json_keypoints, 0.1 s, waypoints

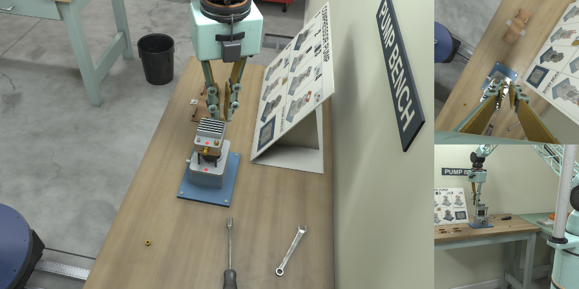R 927 215 188, 1 0 -100, 91 41 1, 14. Base. Camera 1027 -374 725, -12 67 -74, 98 20 2
{"arm": {"points": [926.2, 215.6, 307.6, 911.6, 208.5, 187.5, 942.6, 222.4, 187.7]}, "base": [0.0, 0.0, 0.000]}

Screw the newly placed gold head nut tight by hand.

{"arm": {"points": [932.8, 216.2, 307.4, 919.3, 217.1, 187.4, 946.2, 214.6, 187.4]}, "base": [0.4, 0.0, 0.000]}
